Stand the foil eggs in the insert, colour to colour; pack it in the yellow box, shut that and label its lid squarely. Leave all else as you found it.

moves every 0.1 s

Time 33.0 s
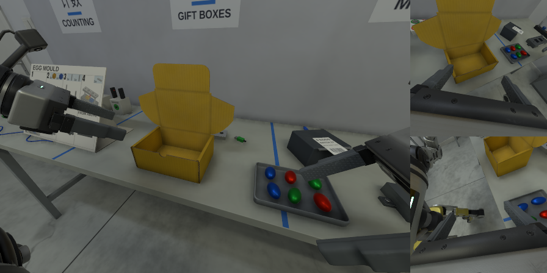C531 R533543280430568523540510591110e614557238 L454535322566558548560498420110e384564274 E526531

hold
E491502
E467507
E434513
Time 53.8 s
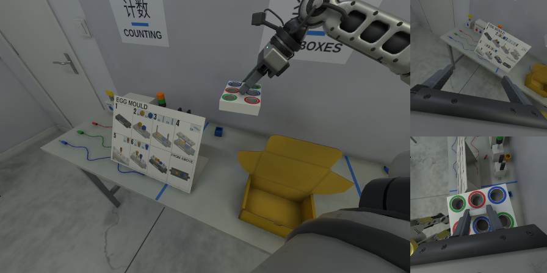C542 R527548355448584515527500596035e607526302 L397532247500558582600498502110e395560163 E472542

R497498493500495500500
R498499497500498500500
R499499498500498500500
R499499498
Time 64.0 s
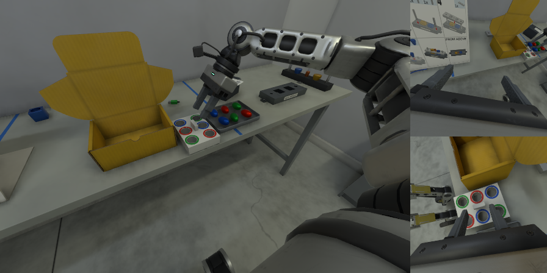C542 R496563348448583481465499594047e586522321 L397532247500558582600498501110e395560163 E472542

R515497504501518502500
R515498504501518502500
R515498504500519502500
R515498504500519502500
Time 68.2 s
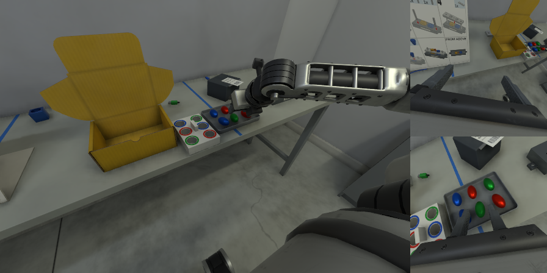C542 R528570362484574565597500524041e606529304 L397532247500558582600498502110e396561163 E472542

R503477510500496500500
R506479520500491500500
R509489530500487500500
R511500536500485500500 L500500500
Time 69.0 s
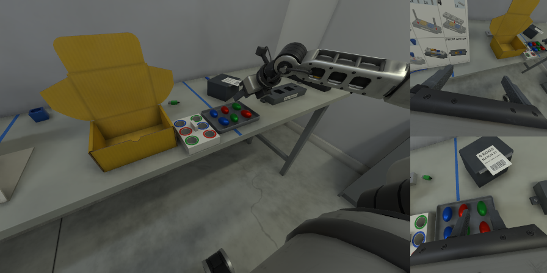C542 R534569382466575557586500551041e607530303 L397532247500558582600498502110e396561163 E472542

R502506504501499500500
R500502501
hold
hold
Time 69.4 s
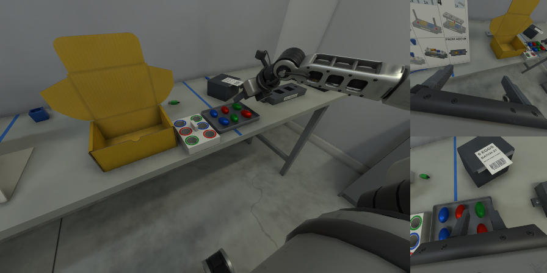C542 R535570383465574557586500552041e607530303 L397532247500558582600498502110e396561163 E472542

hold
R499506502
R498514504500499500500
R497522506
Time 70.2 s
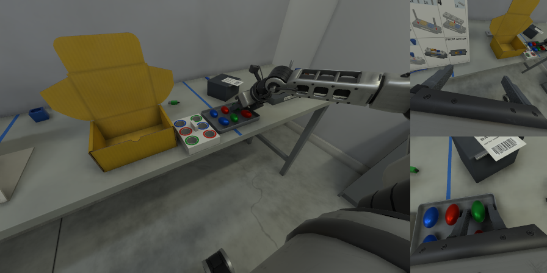C542 R533582386464574557585500553041e604531306 L397532247500558582600498502110e396561163 E472542

hold
R500501500500500500486
hold
hold
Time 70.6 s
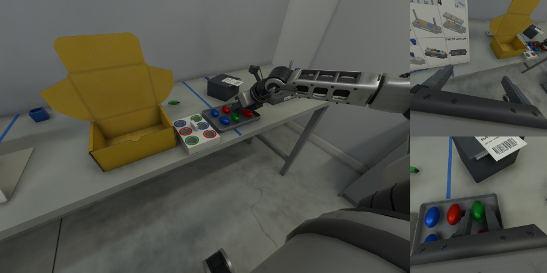C542 R533582386464574557585500553028e604531306 L397532247500558582600498501110e396561163 E472542

R501501500499500499497
hold
R500501500500500500500
R500501500500500500496
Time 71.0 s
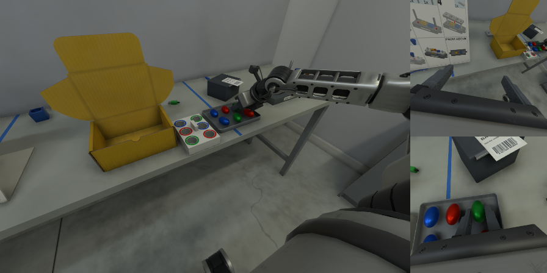C542 R533582386464574557585500553028e604531306 L397532247500558582600498501110e396561163 E472542

R500501500500500500508
hold
hold
hold
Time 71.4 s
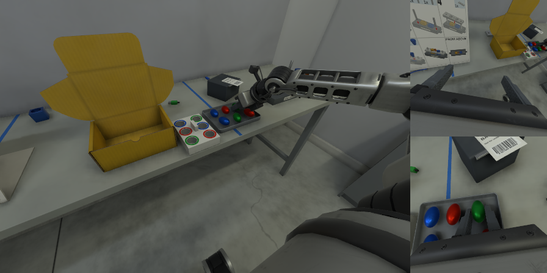C542 R533582386464574557585500553028e604531306 L397532247500558582600498502110e396561163 E472542

hold
hold
R499490499499500501500
R498478498497500503500
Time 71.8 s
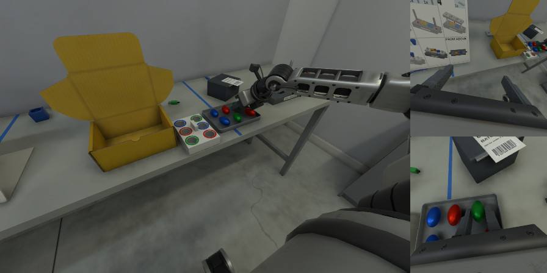C542 R533581386464574556585501553028e604531306 L397532247500558582600498502110e396561163 E472542

R494466495495499506500
R490464490493499509500
R485470483491499511500
R482479477488499512500
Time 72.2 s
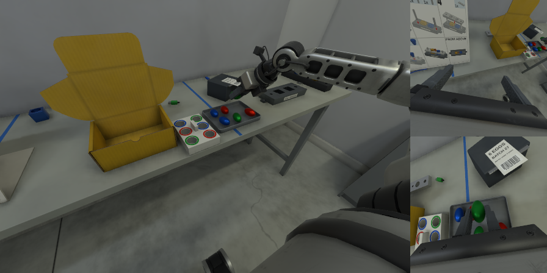C542 R528566380453575547583519553028e605530305 L397532247500558582600498502110e396561163 E472542

R479487474486499511500e499495499
R478493472485499509500e496494503
R477497471484499506500
R478500471482500505500
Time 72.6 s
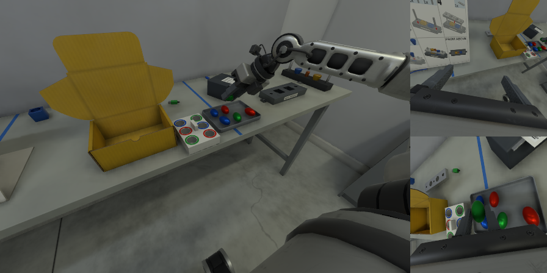C542 R518563368443577529579541546028e604527306 L397532247500558582600498501110e395560163 E472542

R477501471482500504500
R477501471482499504500
R477500470482499505500
R478500470482499505500
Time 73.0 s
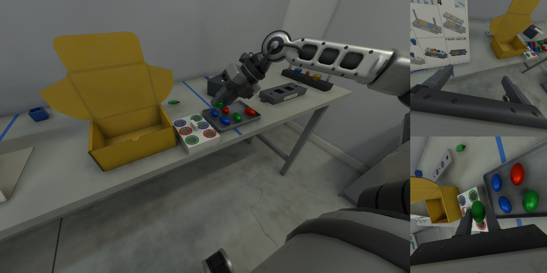C542 R508563356437578507575557533028e601526309 L397532247500558582600498502110e395560163 E472542

R477500470482499504500
R477500471482499504500
R477500471482499503500e491495508
R478501471482499502500
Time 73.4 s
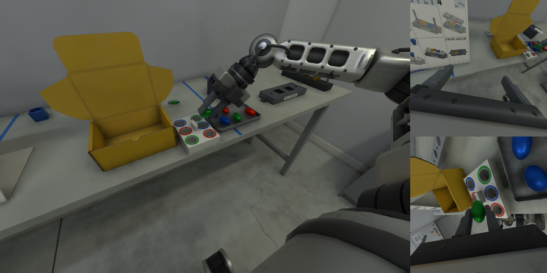C542 R498563343434573486571568517028e597525313 L397532247500558582600498502110e395560163 E472542

R479502472483499499500
R480504474484499497500
R484503480487499497500
R490502487491499497500
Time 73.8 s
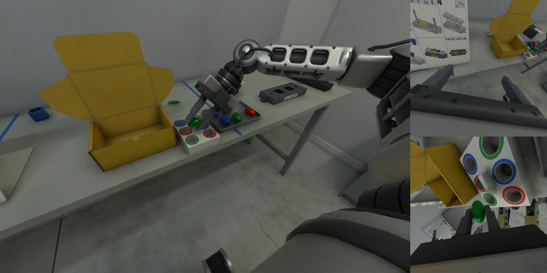C542 R491565333437571469574568504028e591524318 L397532247500558582600498502110e395560163 E472542

R495501492
R497501496498500499500
hold
R500500500
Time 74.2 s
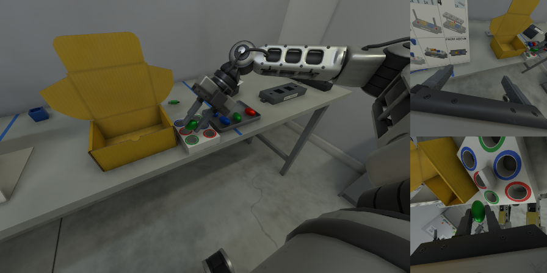C542 R489565332438571467575567502028e589524319 L397532247500558582600498502110e395560163 E472542

hold
hold
R500500500486516493500
R500500500472532485500
R500500500466538481500
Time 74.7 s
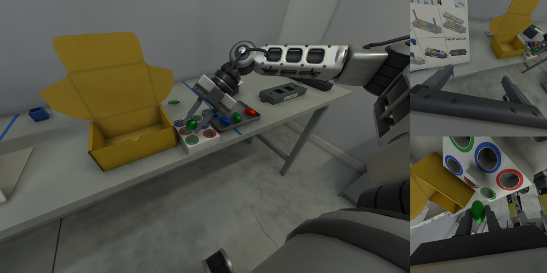C542 R489565332437571467577551463028e589523319 L397532247500558582600498502110e395560163 E472542

R500500500466539481500e498488499
R500500500466539481500
R500501500468536483500
R500506500480523489500
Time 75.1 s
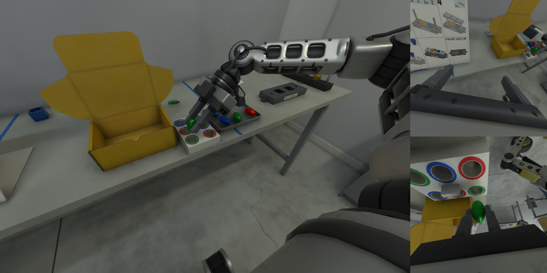C542 R489565332438570466550503413028e588519319 L397532247500558582600498502110e395560163 E472542

R499512499
R499518499
R499522499500500500500
R499519499
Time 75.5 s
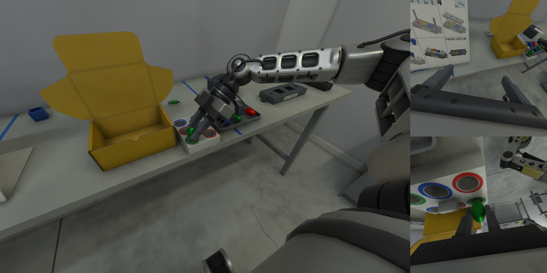C542 R489572331438571467547500412028e588520319 L397532247500558582600498502110e395560163 E472542

R499513499500500500510
R500506500500500500509
hold
hold
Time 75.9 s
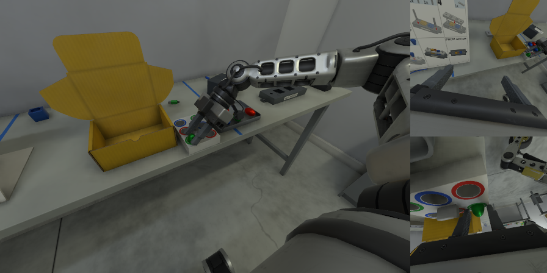C542 R489575331438571467547500412037e587522320 L397532247500558582600498501110e395560163 E472542

hold
hold
R501490501502501501500
R502480503504501502500
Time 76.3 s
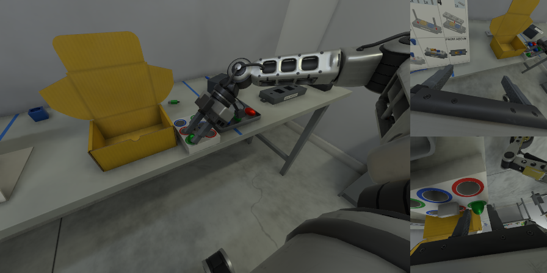C542 R489572331437571469546502411037e588521319 L397532247500558582600498501110e395560163 E472542

R502475503505501502500
R501478503507499503500
R501486502518485508500
R500495501529469512500
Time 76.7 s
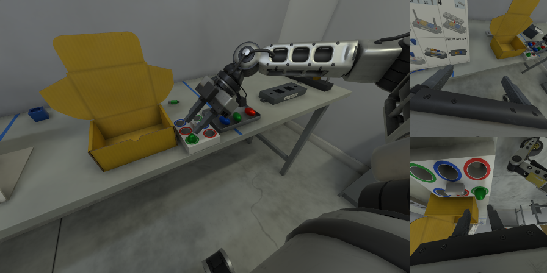C542 R490565332435571474558524422037e591520317 L397532247500558582600498501110e395560163 E472542

R500500500534462514500
R500500500535461515500e501503500
R500500500536461515500
R500500501534464514505
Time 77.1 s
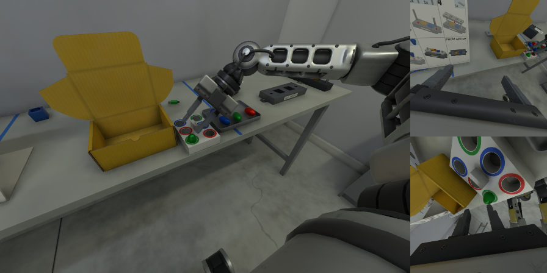C542 R490565332435571474576564487037e591522317 L397532247500558582600498502110e395560163 E472542

R503499504525478509500
R506497508516493505500
R510495514514502503500
R513494519516505502500
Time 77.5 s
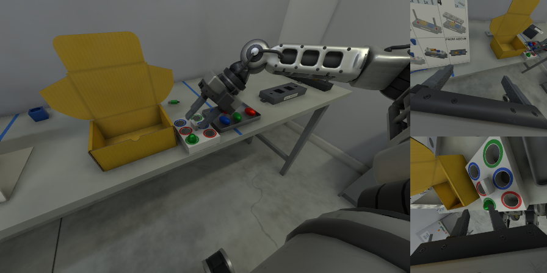C542 R493563337432572486571569513042e595524315 L397532247500558582600498501110e395560163 E472542

R514494521517505500500
R515496522517505498500
R516498524517504496500
R517500524517504494500
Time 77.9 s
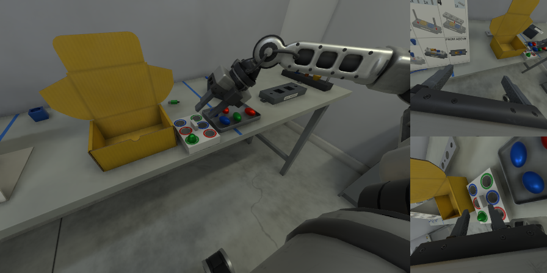C542 R500562347435575510575561525042e600524310 L397532247500558582600498501110e395560163 E472542

R517500524517505492500
R517500524517504492500
R517500524516504492500
R518501524516505492500
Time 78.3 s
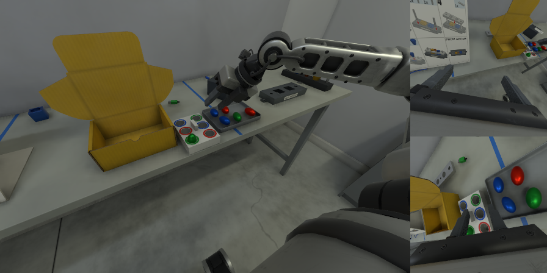C542 R507562357446577533583544533042e602525308 L397532247500558582600498501110e395560163 E472542

R518501524516505491500
R518502524516504490500
R517506524514504489500
R517510524512504487500e496496504
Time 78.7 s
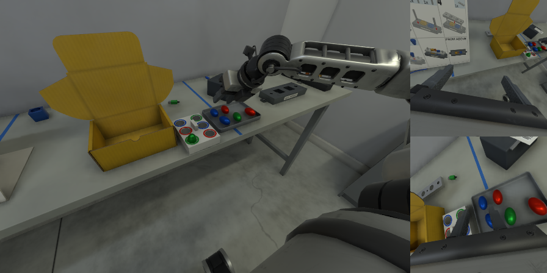C542 R515564367460575553591523535042e602526308 L397532247500558582600498502110e395560163 E472542

R517514523510504486500e492495507
R516514521509504486500
R512512515506503489500
R506506509503502494500
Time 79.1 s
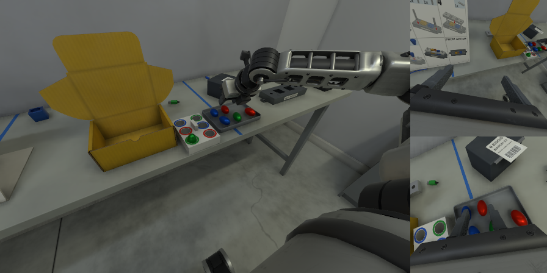C542 R521569375477575562595503532042e599524311 L397532247500558582600498502110e395560163 E472542

R503504504501501497500
R502503502501501498500
hold
hold
hold
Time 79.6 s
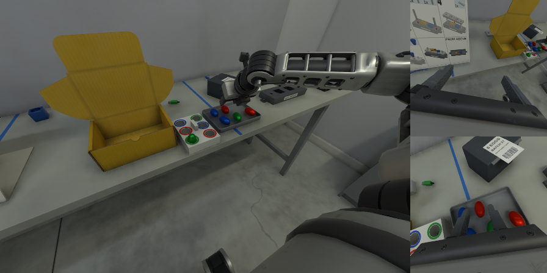C542 R522570376479574563595500531042e599524311 L397532247500558582600498502110e395560163 E472542

R499506502
R499514505500499500500
R499522507
R498525508500499500500
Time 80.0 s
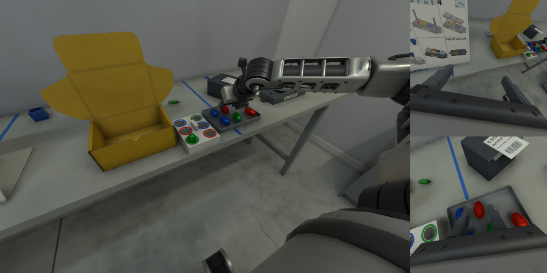C542 R521575378479575563595500532042e597525312 L397532247500558582600498502110e395560163 E472542

R498521506
R499514504
hold
R500502501
